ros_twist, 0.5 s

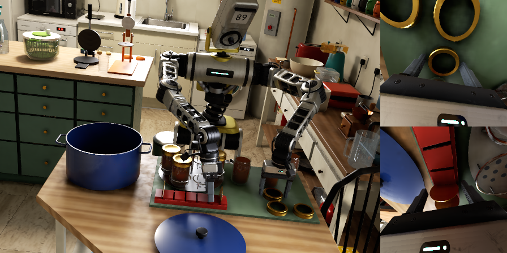R 628 -23 49, 21 14 -97, -98 -2 -22, 82. L 540 221 27, 0 0 -100, 0 -100 0, 83. Base. Camera 1859 -167 817, -92 4 -39, -1 99 12

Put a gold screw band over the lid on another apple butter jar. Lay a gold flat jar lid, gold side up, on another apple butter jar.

right_twist: {linear: {x: 0.000, y: 0.000, z: 0.000}, angular: {x: 0.00, y: 0.00, z: 0.00}}
right_gripper: {position: 0.063}
left_twist: {linear: {x: 0.000, y: 0.000, z: 0.000}, angular: {x: 0.02, y: -0.02, z: 0.00}}
left_gripper: {position: 0.064}
cmd_vel: {linear: {x: 0.000, y: 0.000}, angular: {z: 0.000}}
